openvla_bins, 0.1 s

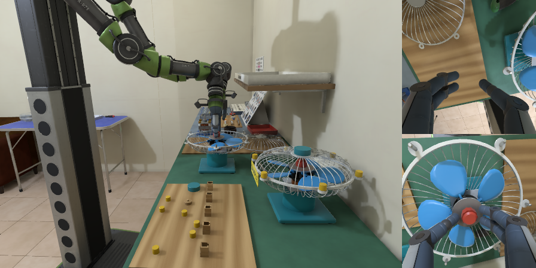R 63 -11 1000, 4 92 39, 8 -40 91, 35, tips 0 -26 145, 12 26 147, -12 27 147. L 94 -80 1213, 3 97 25, -41 24 -88, 36, tips 0 27 146, 12 -26 146, -12 -26 147. Base. Camera 407, -3 -97 -25

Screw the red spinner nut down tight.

128 128 128 126 90 118 72 128 128 128 128 128 128 128 128 128 128 128 128 128 128 128 72 128 128 128 128 128 128 128 128 128 128 128 128
